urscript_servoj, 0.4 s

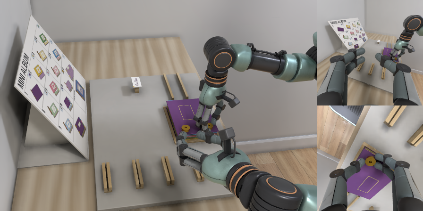R joints -13 -5 118 -5 -105 -38, 340 -221 859, 0 0 -100, 81 58 0, 21, tips 0 -20 145, 12 19 147, -12 17 145. L joints -1 5 106 79 -76 18, 474 41 1045, 28 -94 -20, -96 -29 0, 23, tips 0 21 145, 12 -20 146, -12 -19 146. Torso joints 812. Base. Camera 669 601 1554, -17 -79 -59, -98 19 3
servoj([-0.2285, -0.0851, 2.0557, -0.0881, -1.8267, -0.6605]) # right
rq_move(212) # right
set_thumb([0.000, -0.020, 0.145]) # right
set_index([0.012, 0.019, 0.147]) # right
set_middle([-0.012, 0.017, 0.145]) # right
servoj([-0.0180, 0.0862, 1.8444, 1.3802, -1.3235, 0.3227]) # left
rq_move(208) # left
set_thumb([0.000, 0.021, 0.145]) # left
set_index([0.012, -0.020, 0.146]) # left
set_middle([-0.012, -0.019, 0.146]) # left
set_torso([0.812])
set_base([0.000, 0.000, 0.0000])

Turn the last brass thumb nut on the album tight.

servoj([-0.2281, -0.0818, 2.0501, -0.0838, -1.8200, -0.6536]) # right
rq_move(246) # right
set_thumb([0.000, -0.010, 0.143]) # right
set_index([0.012, 0.012, 0.145]) # right
set_middle([-0.012, 0.015, 0.146]) # right
servoj([-0.0152, 0.0853, 1.8416, 1.3788, -1.3243, 0.3233]) # left
set_base([0.000, 0.000, 0.0002])
